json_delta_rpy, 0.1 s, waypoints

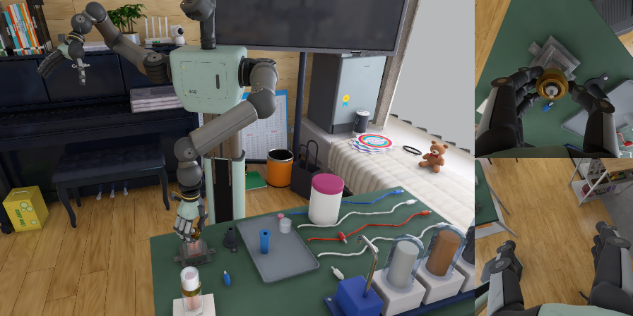R 359 -492 544, 68 -6 -73, 18 -95 24, 126, tips 0 -75 145, 23 74 147, 0 74 147, -23 74 147. L 622 99 106, 3 -2 -100, -91 42 -3, 45, tips 0 29 144, 23 -25 146, 0 -33 147, -23 -23 145. Base. Camera 1361 438 838, -85 -21 -48, -23 97 -1

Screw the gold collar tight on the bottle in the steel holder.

{"right": {"position": {"x": 0.2, "y": -0.4, "z": -0.2}, "rotation": {"roll": -0.1, "pitch": -0.1, "yaw": 0.0}}, "left": {"position": {"x": -0.4, "y": -0.1, "z": 0.3}, "rotation": {"roll": -0.4, "pitch": 0.1, "yaw": -15.2}, "grip": 0.24, "thumb": {"thumb_x": 0.0, "thumb_y": -15.6, "thumb_z": -4.1}, "index": {"index_x": 0.0, "index_y": 6.9, "index_z": -1.6}, "middle": {"middle_x": 0.0, "middle_y": 16.1, "middle_z": -3.0}, "ring": {"ring_x": 0.0, "ring_y": 3.6, "ring_z": -0.7}}, "base": {"forward": 0.2, "left": 0.4, "turn_left": 0.0}}
